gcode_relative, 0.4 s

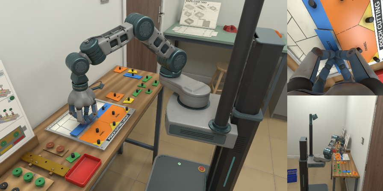R 495 272 39, 0 0 -100, -24 97 0, 6, tips 0 -13 156, 12 0 157, 0 13 157, -13 0 157. Base. Camera 66 929 634, 22 -82 -53, -96 -27 3

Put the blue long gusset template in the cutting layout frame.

G91 G1 X-2.3 Y2.0 Z-5.2 A0.0 B0.0 C0.5 S0.0
